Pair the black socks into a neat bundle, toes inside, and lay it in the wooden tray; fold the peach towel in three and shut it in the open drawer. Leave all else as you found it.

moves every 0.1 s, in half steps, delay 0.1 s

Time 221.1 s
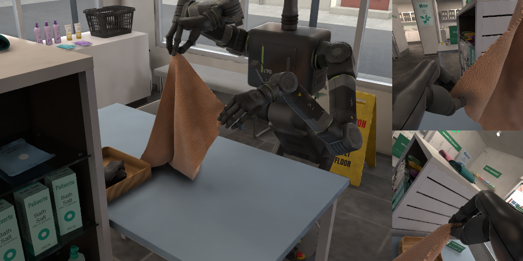C524 R486577563450584479424446465000t514537625i523550626m504552626r488547621l472549609e493564653 L522625547430572503543539581000t515466625i521449626m505453625r487453622l472451610e625651569

R472490501500484498500 L508406443485498488500
R472496497500484498500 L504406444487498489500
R471498493498482500500 L498406445487500489500
R471498489498482500500 L492406447485500488500
R474498483500482498500 L486408446485498486500
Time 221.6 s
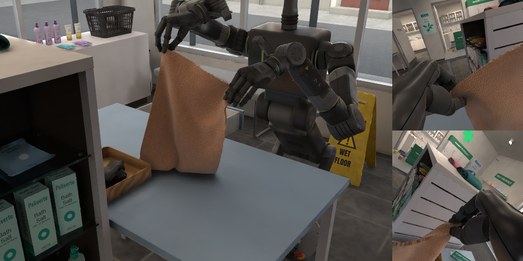C524 R477574561455585472429447453000t514537625i523550626m504552626r488547621l472549609e487566658 L525600530439579493548544576000t515466625i521449626m505453625r487453622l472451610e620630558

R474496477500482498500 L480408446483498486500
R471490469500480498500 L474412443483498486500
R464484460500478498500 L466418440481498486500
R459476447500476498500 L456428437480498484500
R454470441500476498500 L449438434478498484500
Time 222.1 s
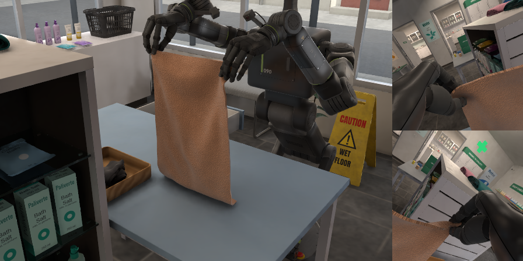C524 R471574554461586466436448442000t514537625i523550626m504552626r488547621l472549609e485569658 L521580516449584483552547571000t515466625i521449626m505453625r487453622l472451610e608606555

R454468439500476500500 L448452438478498484500
R454468441500478500500 L452462443479496486500
R463474454498482500500 L461472454483498488500
R473480467498486500500 L471480467487498493500
R486486482 L486488482492498495500
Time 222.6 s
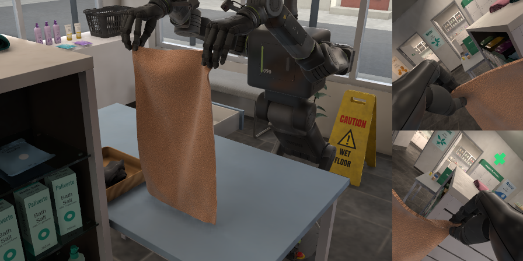C524 R459567537471587460449451429000t515537625i523550626m504552626r488547621l472549609e496569646 L508567498463587467560549563000t516466625i521449626m505453625r487453622l472451610e594583564

L494496495
hold
hold
hold
hold
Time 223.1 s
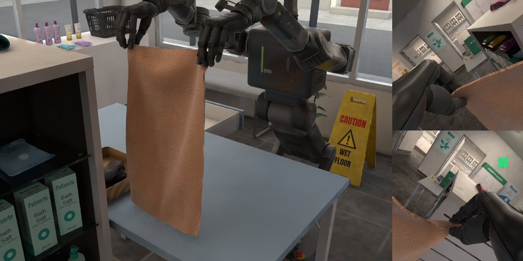C524 R457565535472587458452450428000t515537625i523550626m504552626r488547621l472549609e502568641 L506565495465587464560550562000t516466625i521449626m505453625r487453622l472451610e590577568

hold
L504498504
R505500507 L506498505
hold
hold
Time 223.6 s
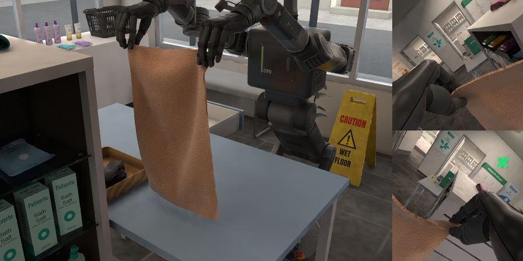C524 R457565535472587458452450428000t515537625i523550626m504552626r488547621l472549609e501568642 L506566495465587464560550562000t516466625i521449626m505453625r487453622l472451610e590578567

hold
hold
hold
hold
hold
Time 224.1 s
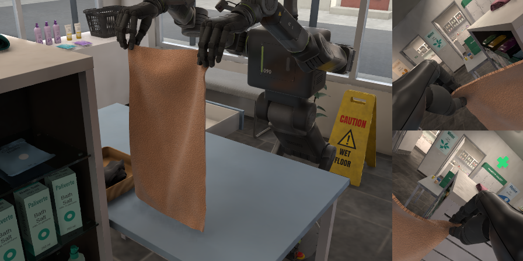C524 R457566535472587458452450428000t515537625i523550626m504552626r488547621l472549609e501569642 L506566495465587464560550562000t516466625i521449626m505453625r487453622l472451610e591578567

hold
hold
hold
hold
hold
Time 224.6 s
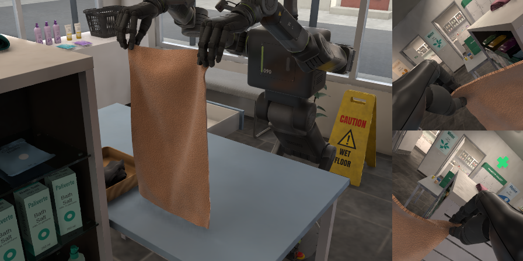C524 R457565535472587458452450428000t515537625i523550626m504552626r488547621l472549609e501569642 L506566495465587464560550562000t516466625i521449626m505453625r487453622l472451610e591578567

hold
hold
hold
hold
R511504513 L511504513
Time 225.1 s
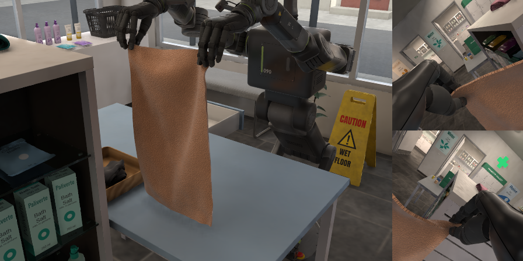C524 R457565535472587458452450428000t515537625i523550626m504552626r488547621l472549609e501569642 L506566495465587464560550562000t516466625i521449626m505453625r487453622l472451610e591578567

R521512526502500498500 L521512526500500498500
R534524544504500496500 L536524542502500496500
R546532557507500495500e437510564 L544530557505500494500
R555540570507500495500 L555540568507500495500e554566463
R562542577509498495500 L562544577509500493500e560560468
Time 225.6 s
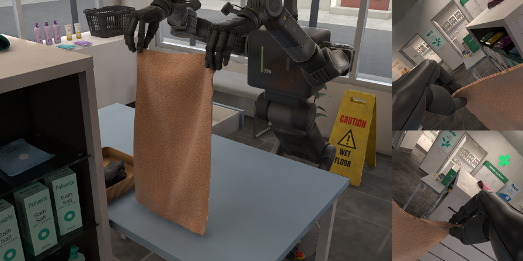C524 R463570542473588461451452427000t515537625i523550626m504551626r488547621l472549609e489571652 L512570502467588465561548563000t516466625i521449626m505453625r487453622l472451610e598590560

R566548579509498493500 L566548579509500493500e555556474
R566548577509500493500 L566546579509502493500e548554481
R564548577511500493500 L564548577509502491500
R566546577511500493500 L566548577509500491500
R566544577509500493500e479508542 L564546579509500491500
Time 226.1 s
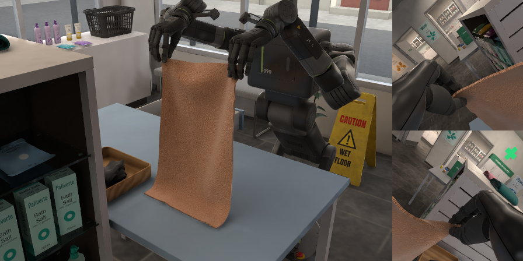C524 R479583562477591466449459424000t515537625i523550626m504551626r488547621l472549609e477575668 L528582522471591470563541566000t516466625i521449626m505453625r487453622l472451610e612605554

R566546577509500493500e484504537 L566546579509500493500
R564546577511498493500e486504535 L566546579509502491500
R566548577511498493500 L566548577509500491500e545524495
R564550577511500493500 L564550577509500491500e559504492
R564550575511500493500 L562550577509500491500e575482490
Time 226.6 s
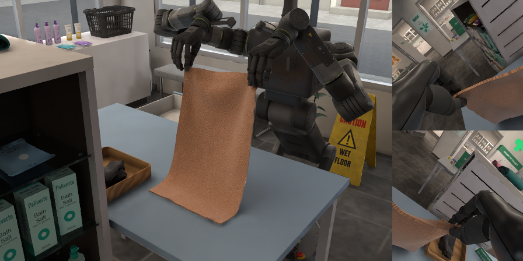C524 R495595582482594473448467421000t515536625i523550626m504551625r488547621l472549609e472577678 L544595542477594476565533568000t516466625i521449626m505453625r487453622l472451610e623614553

R559556567513500491500 L557556570511502489500e577472492
R550568558515500490500 L550568560513500487500e573472496
R541582547520500486500 L541582549518500484500e564484499
R532592540522500484500 L532592540520500480500e544504503
R528596535524500484500 L526598537522502480500
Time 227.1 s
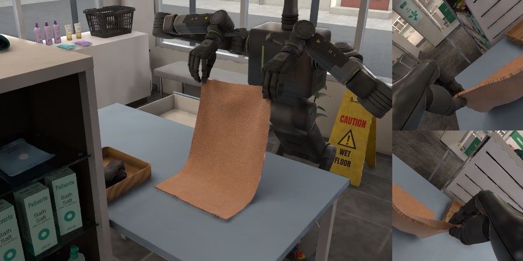C524 R509612599489598483445480419000t515536625i523550626m504551625r488547621l472549609e470580681 L558612559486598485568520571000t515466625i521450626m505453625r487453622l472451610e641609552

R527600533524500484500 L526600535520500480500
R529602533524498482500 L528600535520500480500
R529598533524498482500 L529598533520500480500
R527596533524500484500 L527596533520500480500
R525588531522500486500e501538490 L523588531518500482500
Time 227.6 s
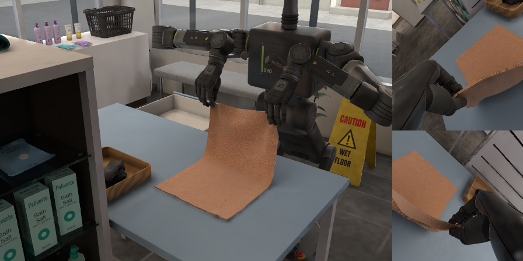C524 R516638608503600504445506417000t515536625i523550626m504551625r488547621l472549609e469592679 L565638568503600504569495572000t515466625i521450626m505453625r487453622l472451610e647618554

R520570524515500490500 L520570524514500485500
R514548518511500493500 L514548518509500491500
R509524509 L507524511505500494500
R504508504502500498500
hold
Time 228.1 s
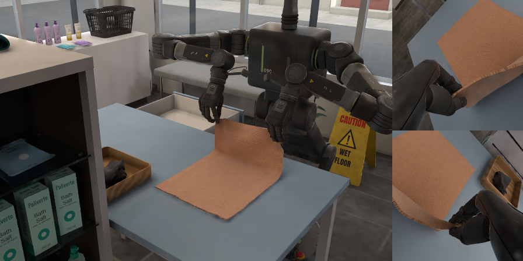C524 R520653613511598517446520419000t514536625i523550626m504551625r488547621l472549609e469599678 L569653574514598514568480571000t515466625i521450625m505454625r487453622l472451610e650625556

hold
hold
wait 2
R498498500 L500496500
hold
hold
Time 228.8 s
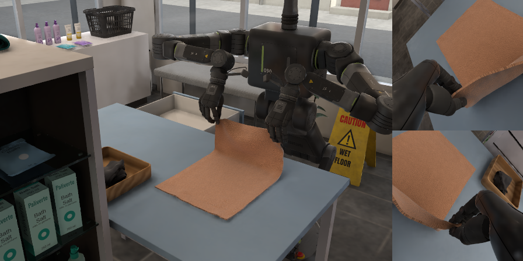C524 R520654613511598517446521419000t514536625i523550626m504551625r488547621l472549609e469600678 L569654574514598515568479571000t515466625i521450625m505454625r487453622l472451610e650625556

hold
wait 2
R493504491500500498500 L495506489
R482514478502500498500 L486516476502500498500
R468528456506500497500 L473530455507500495500
R456538441507500495500 L458540441507500495500e478506498
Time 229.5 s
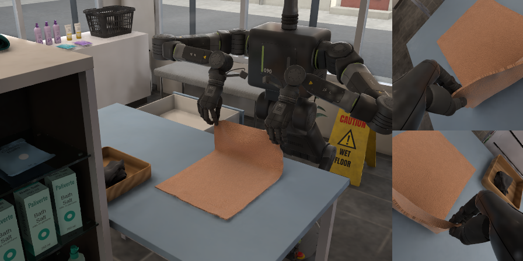C524 R519655611512598518446522419000t514536625i523550626m504551625r488547621l472549609e469601678 L568655571515598515568479571000t515466625i521450625m505454625r487453622l472451610e650625556

R449548434509500493500 L451550434507500493500
R446554436509500493500e511522471 L448554436507500493500
R454560445509500495500e513522469 L454558443507500493500
R459562453506500497500 L461560452507500495500
R470560465504500496500 L470558465504500496500
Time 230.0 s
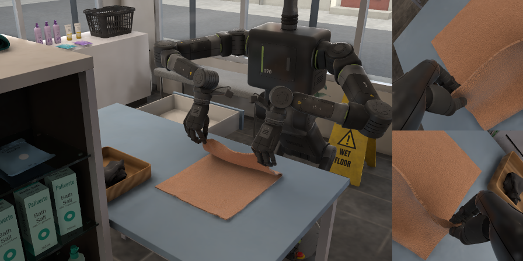C524 R508666597517595525447531421000t514536625i523550626m504551625r488547621l472549609e471606671 L558667557521595522566470569000t515466625i521450625m505454625r487453622l472451610e641628556

R477556473 L477556473
R484546482 L482548482
R489534489i497489495r500501500 L489534489m500504498
R494520495t502514495i497495498m500500499r499505501l499505501 L494520495t501485495i500505498m499498499r500495500l499495500
R500510498t501501498i499507500m500509500r499512501l499511501 L498508500500500500500t500498498i501492501m499486502r500488500l498486501
